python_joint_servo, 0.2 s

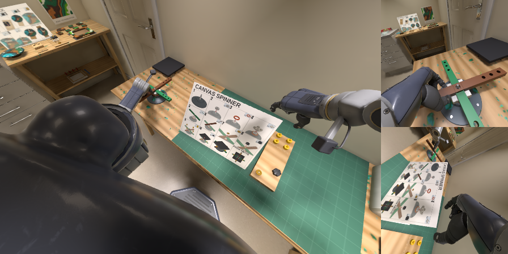R joints 39 78 -61 110 71 -81 -16, 481 -77 334, 38 -13 -92, 31 95 0, 47, tips 15 5 124, 14 89 125, 6 44 74, -10 40 66, -21 39 59. L joints 83 49 -72 68 15 -51 83, 492 639 78, 45 -1 -89, -10 -99 -4, 8, tips 15 -31 124, 15 -63 125, 7 -45 63, -10 -43 56, -22 -42 51. Torso joints 628. Base. Head 34 57. Camera 91 40 675, 45 30 -84, 56 -83 0
right.servo_j([0.686, 1.356, -1.069, 1.920, 1.248, -1.408, -0.281])
right.gripper.move(0.047)
right.move_thumb(0.015, 0.005, 0.124)
right.move_index(0.014, 0.089, 0.125)
right.move_middle(0.006, 0.044, 0.074)
right.move_ring(-0.010, 0.040, 0.066)
right.move_little(-0.021, 0.039, 0.059)
left.servo_j([1.456, 0.854, -1.256, 1.192, 0.264, -0.893, 1.442])
left.gripper.move(0.008)
left.move_thumb(0.015, -0.031, 0.124)
left.move_index(0.015, -0.063, 0.125)
left.move_middle(0.007, -0.045, 0.063)
left.move_ring(-0.010, -0.043, 0.056)
left.move_little(-0.022, -0.042, 0.051)
torso.move(0.628)
base.move(0.000, 0.000, 0.000)
head.move(0.596, 1.000)

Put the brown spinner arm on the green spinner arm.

right.move_index(0.015, 0.088, 0.125)
right.move_ring(-0.010, 0.040, 0.065)
left.gripper.move(0.000)
left.move_thumb(0.017, -0.050, 0.117)
left.move_index(0.019, -0.043, 0.117)
left.move_ring(-0.010, -0.044, 0.056)
left.move_little(-0.021, -0.041, 0.051)
